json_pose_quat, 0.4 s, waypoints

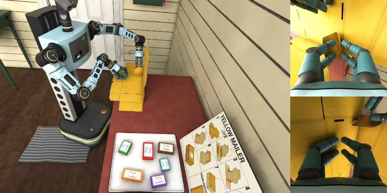R 391 114 798, 70 24 -67, 64 21 74, 5, tips 18 -7 128, 19 14 130, -19 15 131, -19 -7 128. L 465 221 833, 19 -51 -84, -25 80 -54, 13, tips 19 15 131, 19 -14 131, -19 -13 131, -19 15 131. Base. Camera 799 -848 1594, -17 70 -69, 95 30 8
{"right": {"position": [0.391, 0.114, 0.798], "rotation": [0.234, 0.535, 0.742, 0.330], "gripper": 0.005, "thumb": [0.018, -0.007, 0.128], "index": [0.019, 0.014, 0.130], "middle": [-0.019, 0.015, 0.131], "ring": [-0.019, -0.007, 0.128]}, "left": {"position": [0.465, 0.221, 0.833], "rotation": [0.055, -0.147, 0.948, -0.277], "gripper": 0.013, "thumb": [0.019, 0.015, 0.131], "index": [0.019, -0.014, 0.131], "middle": [-0.019, -0.013, 0.131], "ring": [-0.019, 0.015, 0.131]}, "base": [0.000, 0.000, 0.000]}

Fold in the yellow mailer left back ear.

{"right": {"position": [0.394, 0.114, 0.790], "rotation": [0.239, 0.534, 0.740, 0.332], "gripper": 0.012, "thumb": [0.019, -0.013, 0.131], "index": [0.019, 0.013, 0.130], "ring": [-0.019, -0.014, 0.130]}, "left": {"position": [0.506, 0.173, 0.817], "rotation": [0.073, -0.146, 0.947, -0.275], "middle": [-0.019, -0.016, 0.132]}}
